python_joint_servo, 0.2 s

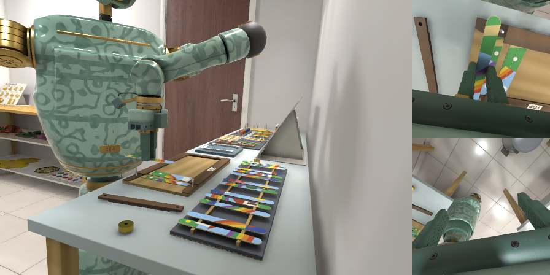R joints 124 52 -93 81 -130 138 158, 529 -355 324, 0 0 -100, 0 -100 0, 110. L joints 112 22 -114 130 109 -80 169, 330 71 82, -1 0 -100, -64 77 1, 17. Torso joints 273. Base. Camera 946 -106 240, -86 48 -16, 48 87 5
right.servo_j([2.170, 0.910, -1.622, 1.420, -2.271, 2.413, 2.761])
right.gripper.move(0.110)
left.servo_j([1.956, 0.383, -1.996, 2.270, 1.902, -1.400, 2.948])
left.gripper.move(0.017)
torso.move(0.273)
base.move(0.000, 0.000, 0.000)

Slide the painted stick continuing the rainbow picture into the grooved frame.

right.servo_j([2.170, 0.909, -1.622, 1.420, -2.271, 2.414, 2.761])
left.servo_j([1.938, 0.395, -2.004, 2.247, 1.889, -1.400, 2.917])
left.gripper.move(0.012)
